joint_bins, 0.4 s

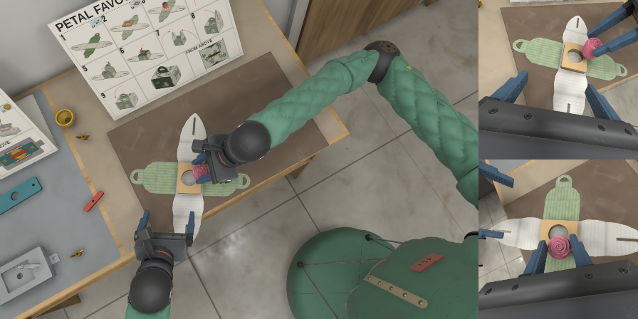R joints 72 18 -68 115 -118 78 27, 661 208 866, 28 55 -79, 89 -45 0, 40. L joints 86 88 -86 135 -96 40 8, 620 337 865, 57 -51 -64, -67 -74 0, 102. Torso joints 455. Camera 451 258 1781, 18 -16 -97, -65 -76 0

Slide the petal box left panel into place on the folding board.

129 120 126 118 126 126 126 71 122 120 126 132 106 125 149 236 128
